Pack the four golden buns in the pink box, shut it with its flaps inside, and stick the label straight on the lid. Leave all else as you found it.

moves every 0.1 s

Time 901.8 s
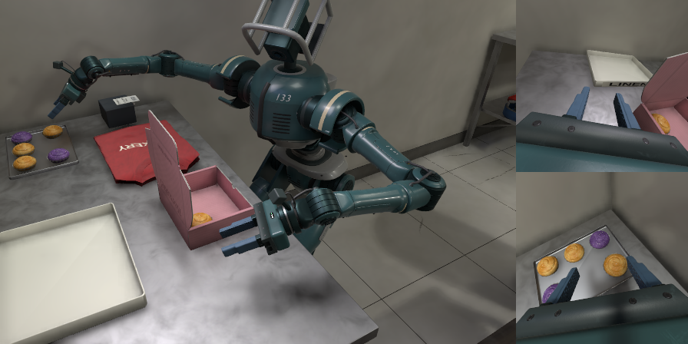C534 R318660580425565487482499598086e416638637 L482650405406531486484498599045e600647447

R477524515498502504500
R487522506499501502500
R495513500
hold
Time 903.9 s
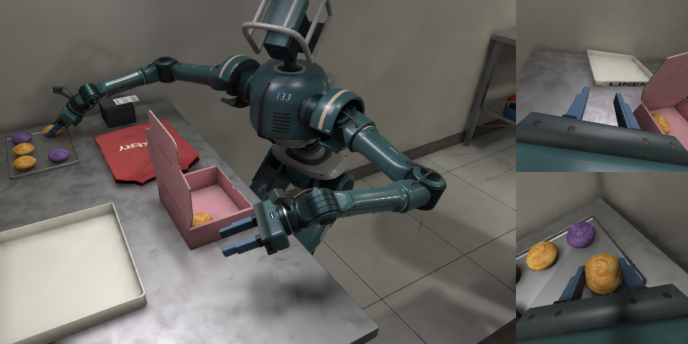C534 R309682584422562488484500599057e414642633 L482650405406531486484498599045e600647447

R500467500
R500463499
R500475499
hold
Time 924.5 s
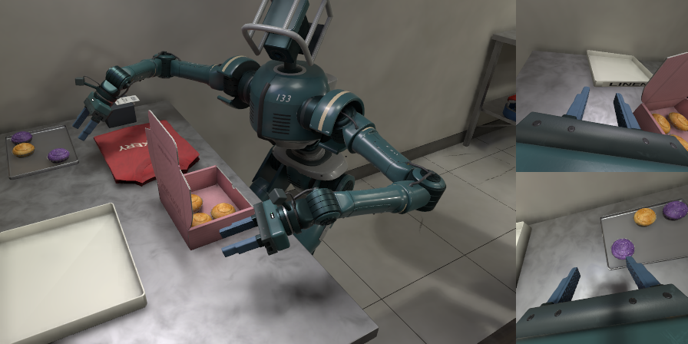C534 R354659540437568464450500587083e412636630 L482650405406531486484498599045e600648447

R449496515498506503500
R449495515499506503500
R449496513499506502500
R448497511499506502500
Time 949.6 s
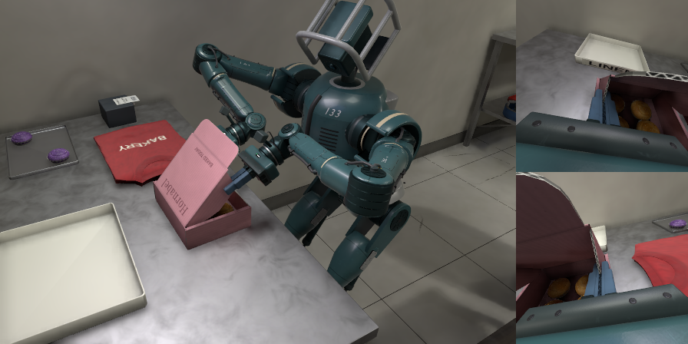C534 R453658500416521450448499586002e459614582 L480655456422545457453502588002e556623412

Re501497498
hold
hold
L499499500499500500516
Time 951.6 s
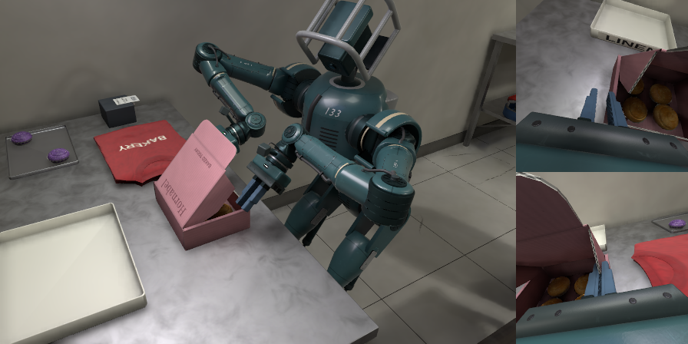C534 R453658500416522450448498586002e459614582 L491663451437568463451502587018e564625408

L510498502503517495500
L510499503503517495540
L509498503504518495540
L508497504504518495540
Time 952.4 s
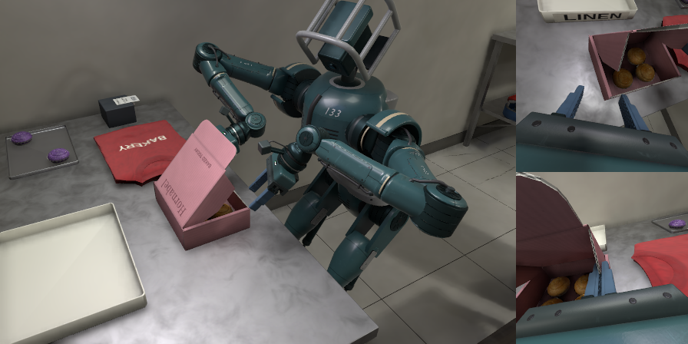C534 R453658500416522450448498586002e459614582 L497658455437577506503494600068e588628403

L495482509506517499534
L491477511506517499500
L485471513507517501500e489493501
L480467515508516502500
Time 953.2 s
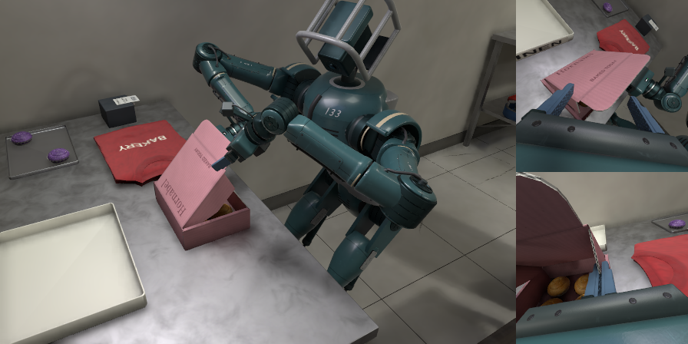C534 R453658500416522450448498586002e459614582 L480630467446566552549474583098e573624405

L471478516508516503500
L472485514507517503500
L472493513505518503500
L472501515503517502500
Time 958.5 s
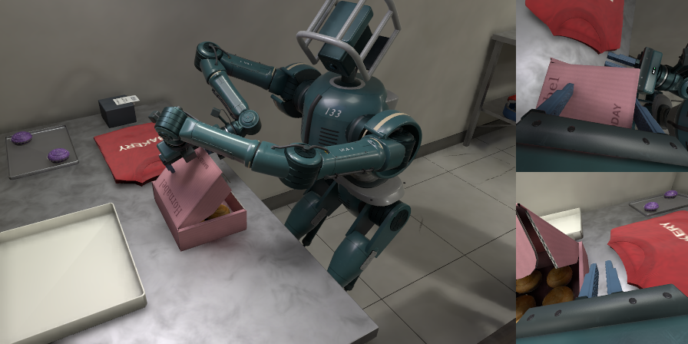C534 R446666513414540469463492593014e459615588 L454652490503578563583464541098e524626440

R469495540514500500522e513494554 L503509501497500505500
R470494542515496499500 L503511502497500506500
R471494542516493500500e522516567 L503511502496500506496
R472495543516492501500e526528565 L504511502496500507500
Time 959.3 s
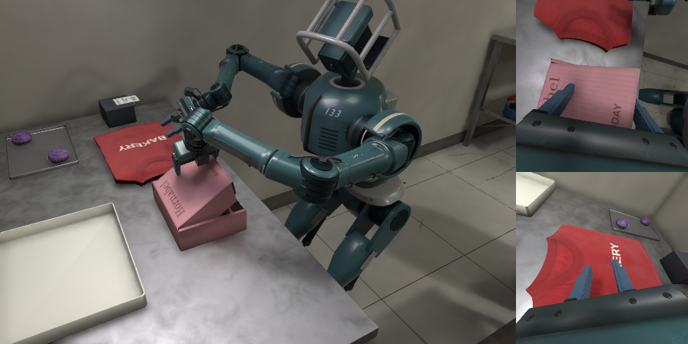C534 R422662552415546474451449571036e481631637 L458658492484583553589489545095e532628429

R478498549514492508500 L503511501497500506500
R480499549514492509500 L502509501498500505500
R481498548513492510500 L501508500498500503500
R482499549512491510500
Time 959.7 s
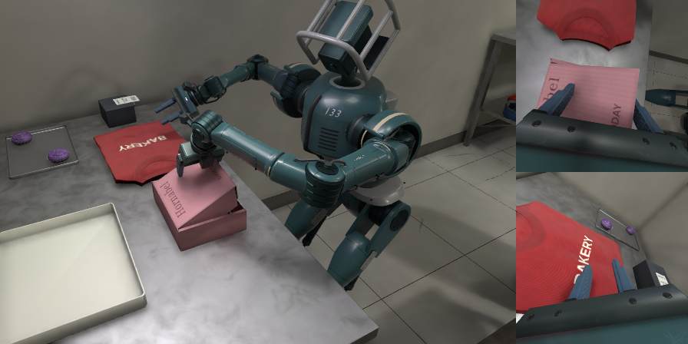C534 R414661573412539472452430553036e501645650 L459661492477584550589497545096e534629426

R482500549512490509500
R482499548513490509500
R483499547513490508500e527503507
R484500546513490507500e520498505
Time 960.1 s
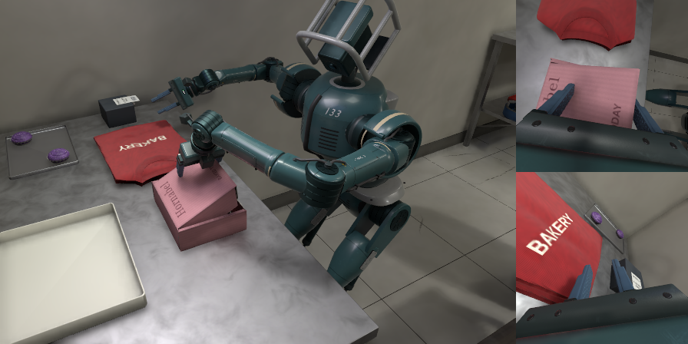C534 R406661594412534466455417532036e516649655 L459661492477584550589497545096e535629426

R484500543512490507500
R486499539512491505500
R487499535511492504500
R488500532510492503500
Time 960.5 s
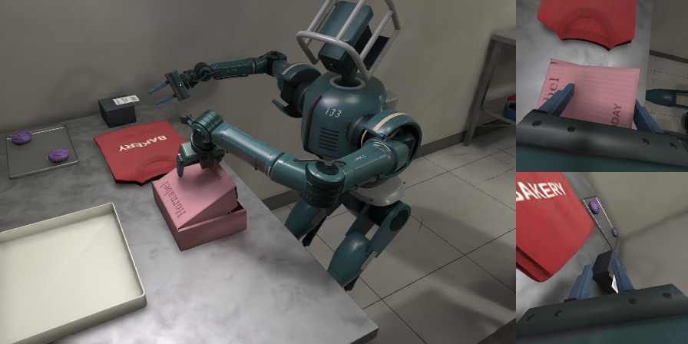C534 R400661612414534462459410512036e519643656 L459661492477584550589497545096e535629426

R486501536511491502500
R484502540513489502500
R482504541513488502500
R480508538513489502500
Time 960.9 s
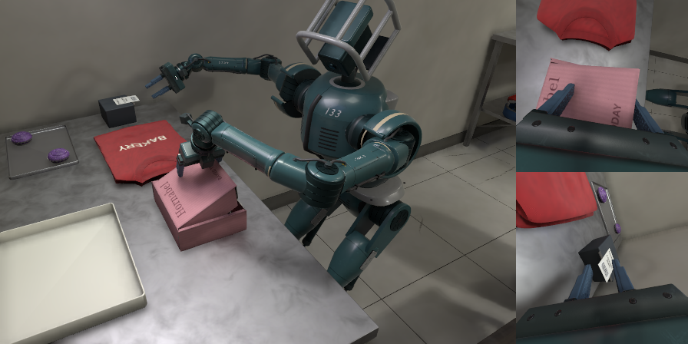C534 R393663629420540456461409489036e514647654 L459661492477584550589497545096e535629426

R480511527510492502500
R483513513507495501500
R489510505
hold
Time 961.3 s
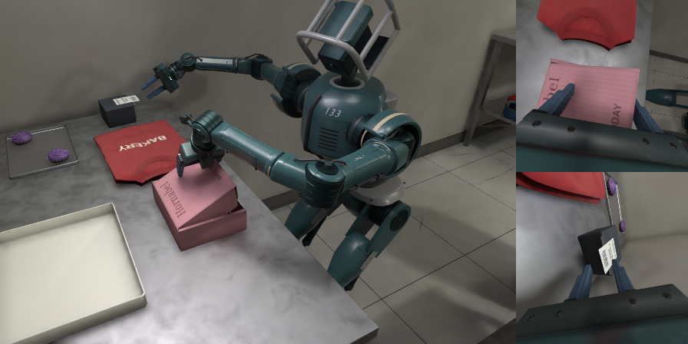C534 R387667635422543454463410479036e505646652 L459661492477584550589497545096e535629426

R499501501
hold
R499501500500500500484 L500503500500500500500
R493505497 L501507500498501503500
R485509494500500501500 L501511500496501506500
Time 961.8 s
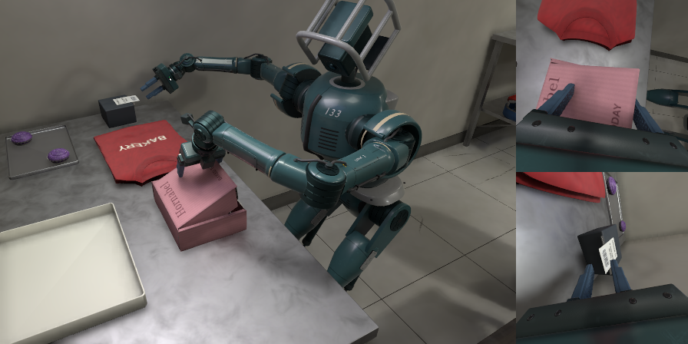C534 R386668634422543454463410479026e504645651 L459662493475584549589500545096e535629425

R482508492 L501513500496500508500
R484505492 L502512501496500508500
R489503494 L502509501497500505500
R496502497500500500480 L501505500499500501514
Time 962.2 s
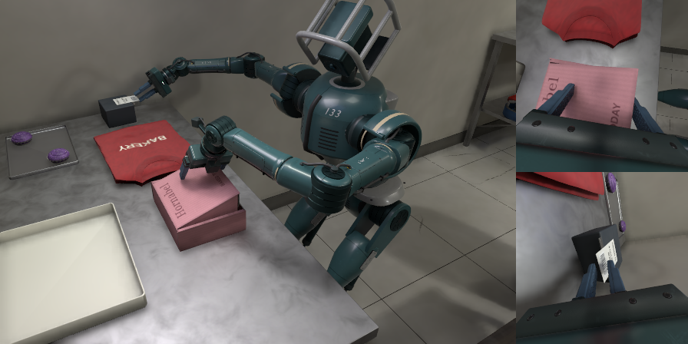C534 R379670631422542454464409479020e497642649 L460666493465583544588513545096e538629422

L503502501501500496500
R500500500 L505500502503500493500
R499500500 L504502502504500493500
L504506503
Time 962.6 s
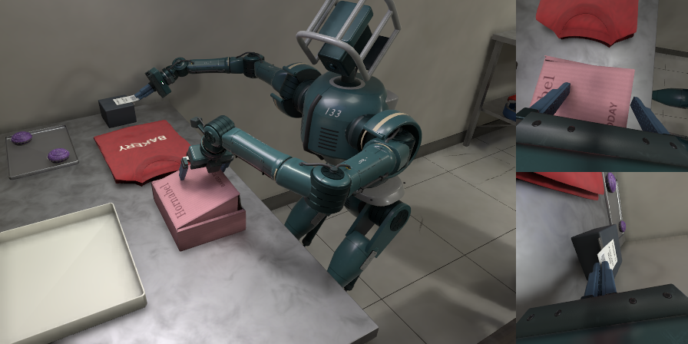C534 R379669631421541454465409479002e497642648 L462665494470583547589506545110e537630423

L503511502501500496500
R499505500 L502512502501500496500
R499501500 L501511501501500496500
R498496500 L501511501502500496500
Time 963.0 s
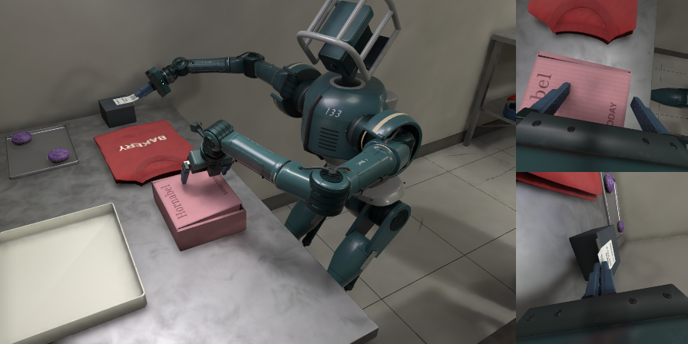C534 R379668631421541454465409479001e497642648 L463669494473584548589503545110e537632423

R498491499 L500510501502500496500
R497484498 L500508500501500496500
R496479498500500499500
R496477498
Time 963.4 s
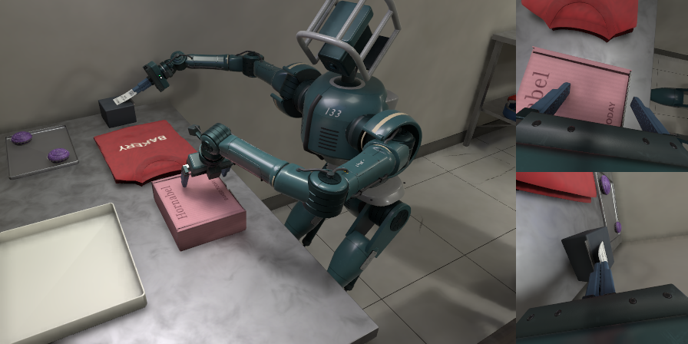C534 R378662631422542454464409479000e496641648 L463670494476584549589499545110e537633423

R496476497
R497479498
R498487499
hold
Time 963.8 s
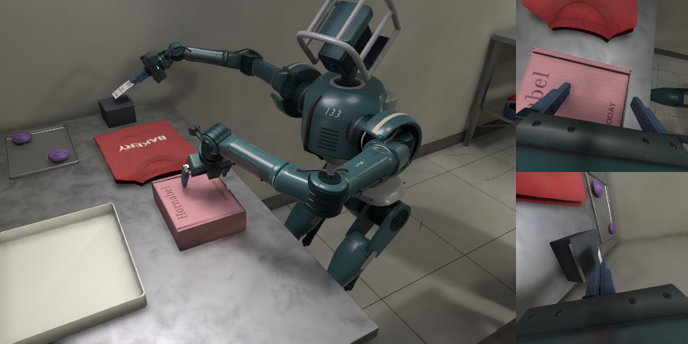C534 R377653630422542454464409479000e494640647 L463671494475584549589500545110e537633423

hold
hold
hold
hold
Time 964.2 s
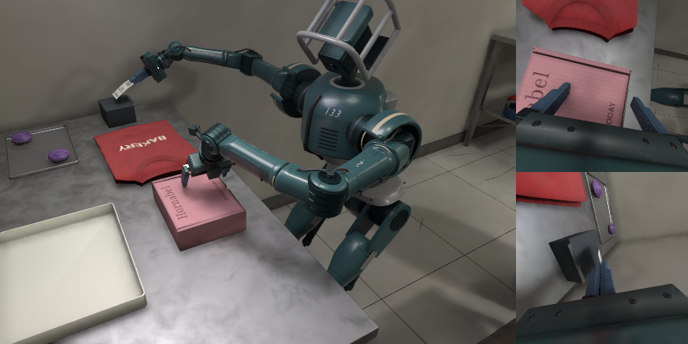C534 R377653630422542454464409479000e494640647 L463671494475584549589500545110e537633423

hold
hold
R506500488 L500491501
R514500474499500500500 L500477499501500498500
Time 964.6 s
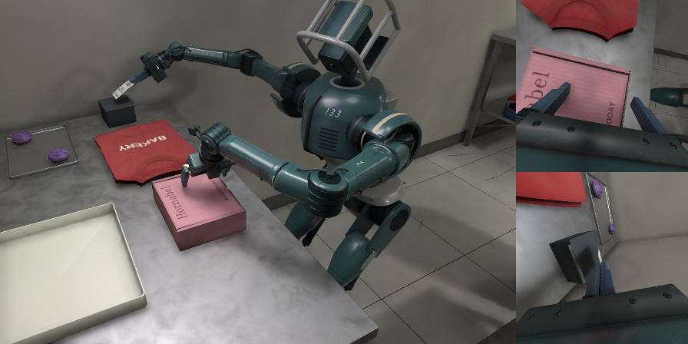C534 R378653628422542454463409479000e495640648 L463670494476584549589499545110e536632423

R521499464e521513509 L499465491503497501500
R525499458498500501500e521513509 L499466481504493503460
R527498454e519511507 L499478470506489505460e524496481
R527499454 L498491461508487507460e533503475
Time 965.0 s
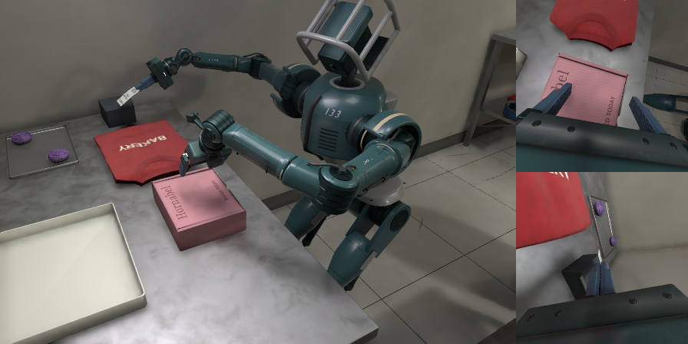C534 R388653610421540453465408481000e504645651 L462657486468580551584499554100e542628419

R526498454499500500500 L498498457509486508460e535511475
R526500454498500500500 L498499457508485508460
R526500453 L498498459508485508460
R526500454e500501500 L499498461507486507460
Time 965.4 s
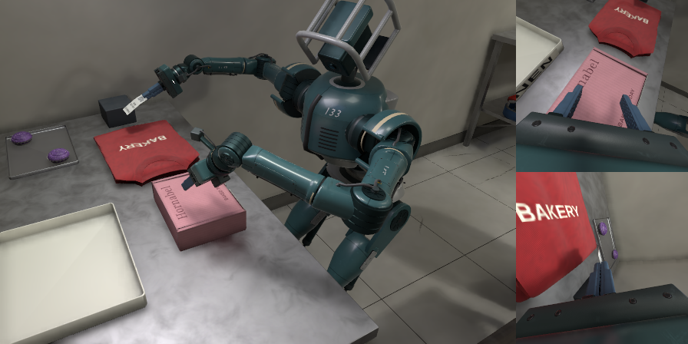C534 R400652590421538452466408483000e508645653 L461655467448568551570501571064e557633409

R525500453 L499498469506489506460
R524499453499501500500 L499498478504493504460
R524500454500502499500 L499500489502497502460
R525500454 L500500496501499501463
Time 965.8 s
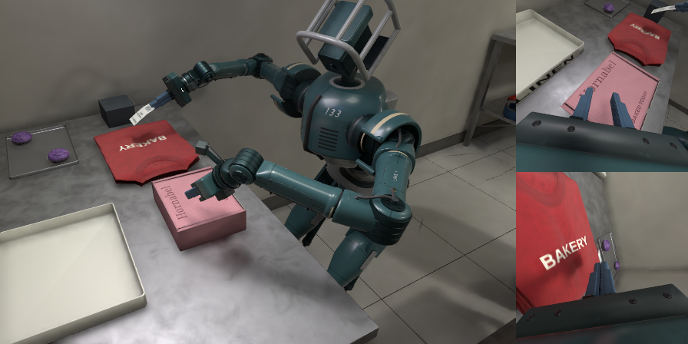C534 R411652569421538453465408483000e503644651 L461655457438562548561500579028e565636406

R524500453500501499500 L500500500
R524499453500501499500
R524499453501502499500
R524499453
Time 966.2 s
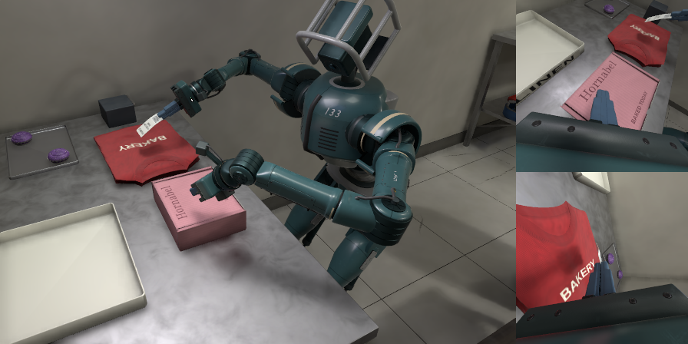C534 R422651548420539454464408483000e490637645 L461655457437561548561500579000e565636406

R525500453501501499500e460476467
R525500454501501499500
R526499454501501499500
R527501454501501499500 L500500500
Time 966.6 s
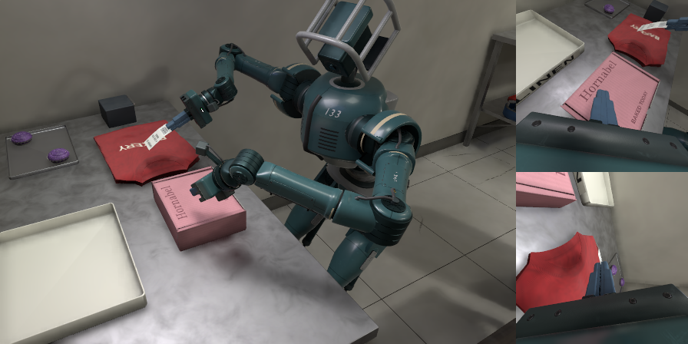C534 R433651528420541456463409483000e473627628 L461655457438561548561500579000e565636406

R527501454
R528501455501501499500e474477437
R530502455
R530503456501500500500
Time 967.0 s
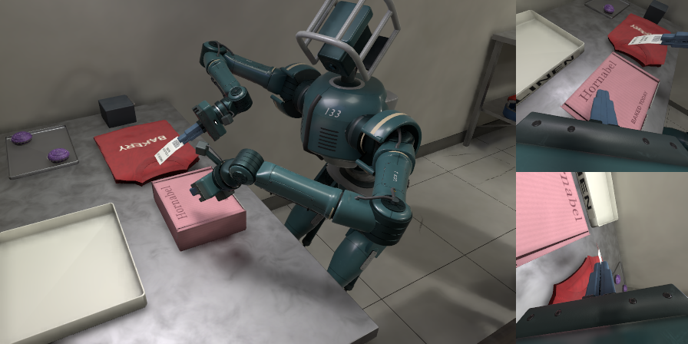C534 R445651508420542458462409482000e461618600 L461655457437561548561500579000e565636406

R531505457
R531504457501500500500
R530505457
R528505459501499500500e508496442
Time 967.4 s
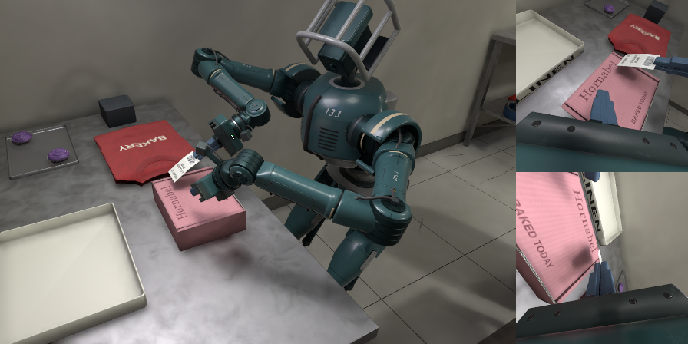C534 R459653489419542459462409481000e459615572 L461655457438561548561500579000e565636406

R522505468
R515504478
R507503489500500500500
R502501496
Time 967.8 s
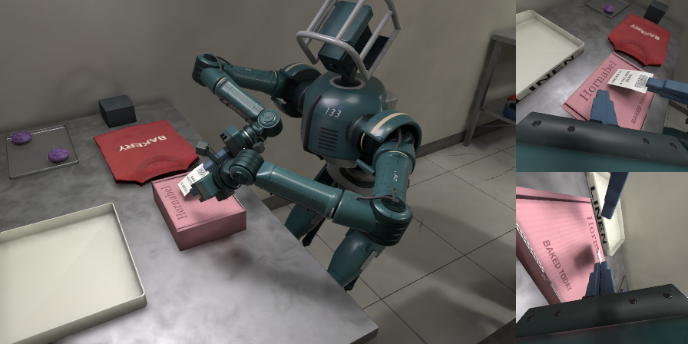C534 R466655479419542459462409481000e462615558 L461655457438561548561500579000e565636406

hold
hold
R502507498
R504514495e504500490 L499501502
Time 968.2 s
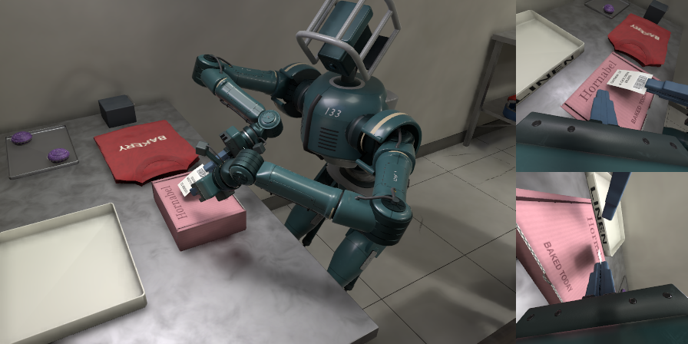C534 R466656479420543459462409481000e462616557 L461655457438561548561500579000e565636406

R504517495e506495488 L494506511
R505516497e504498490 L489511522
R505514500 L485516532
R504513502 L483520535499500500500
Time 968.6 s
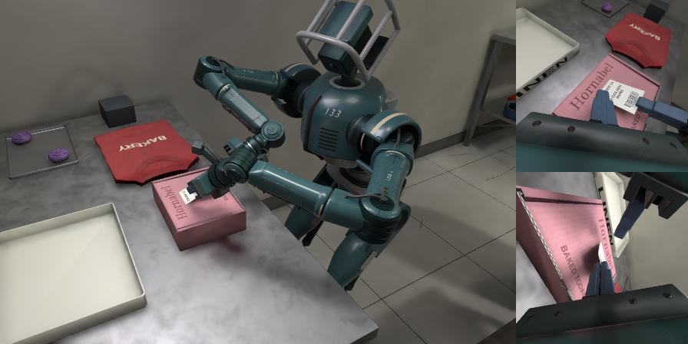C534 R468663477419542459462409481000e464615552 L457659466438561548561500579000e559637409

R504512502e501503495 L487522527
R504510501e503498494 L493522515
R502505500e503497496 L497521505
R500502501500500500512 L499517502
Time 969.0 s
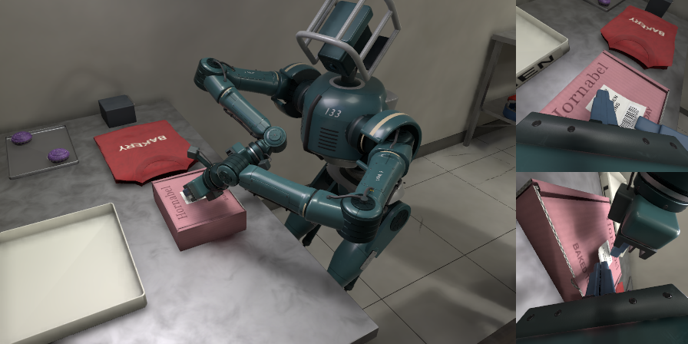C534 R469667478420542458462409480000e465615550 L453669474438562548561500579000e553640411

L500510500
R501500500
R501500500 L501508499
hold
